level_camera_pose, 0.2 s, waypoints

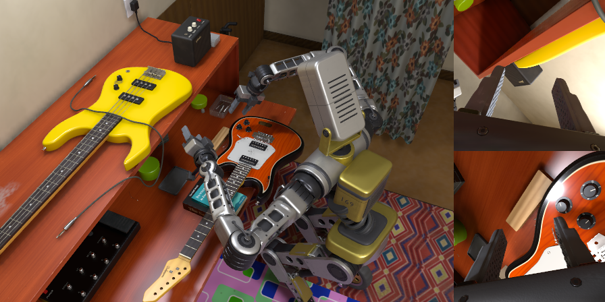R 12 1210 1355, -49 87 0, 82 46 33, 56. L -149 1054 1067, -35 11 93, -62 -78 -14, 56. Base. Camera 1368, -2 73 68, 100 3 0
R503802589451587500582546533056 L463763517465511593438422486056 B500500500

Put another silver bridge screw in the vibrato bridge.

R498803589454589497586546522056 L464765512477504597444418490056
